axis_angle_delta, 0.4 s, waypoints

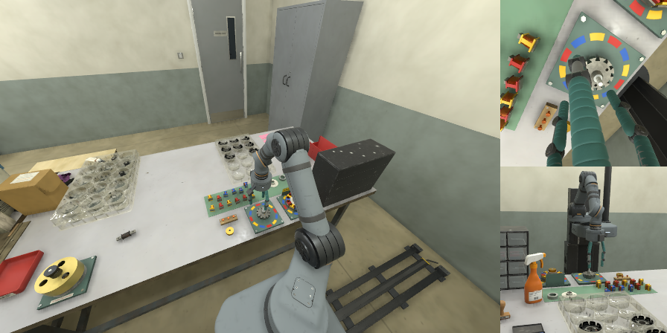R 528 -121 97, 0 0 -100, -29 -96 0, 81. Base. Camera 17 137 821, 72 -28 -64, -37 -93 0

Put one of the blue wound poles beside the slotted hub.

position: 13.8 6.5 -0.4; rotation: 0.00 0.07 -1.00 8.1; gripper: 3.6
